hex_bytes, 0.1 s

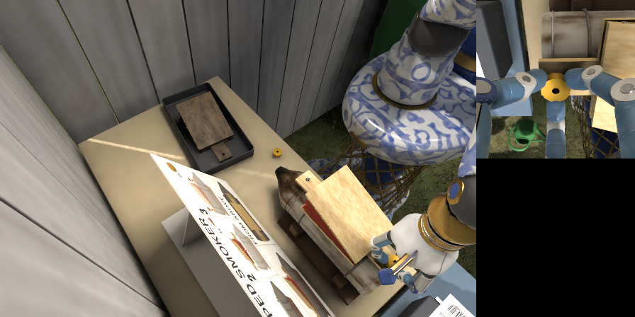R 275 562 150, 1 100 -1, -9 1 100, 19, tips 0 -17 145, 15 9 145, -15 9 145. Base. Camera 719, -1 83 55, 100 1 0

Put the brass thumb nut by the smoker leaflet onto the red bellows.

7FE7F98018037FD815F6580079F82D87A83F84678684C846800800800
